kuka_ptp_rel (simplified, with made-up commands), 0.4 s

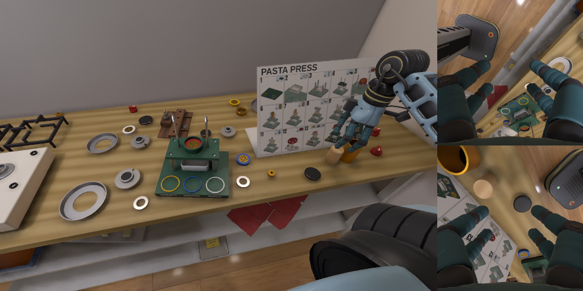R joints -45 67 66 100 -99 108 39, 307 -570 158, 5 6 -100, -65 76 2, 53, tips 19 -35 131, 19 35 131, -19 34 131, -19 -34 131. L joints 117 70 -77 129 -56 113 86, 303 239 316, 0 0 -100, 94 33 0, 49, tips 19 33 131, 19 -33 131, -19 -33 131, -19 33 131. Torso joints 681. Base. Head -29 46. Camera 123 -40 558, 61 -33 -72, -48 -88 0

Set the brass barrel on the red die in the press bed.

R: PTP_REL {A1 -0.13, A2 7.89, A3 -7.36, A4 -21.63, A5 -0.89, A6 -8.73, A7 -15.69}
R: GRIP(53.5)
L: GRIP(49.8)
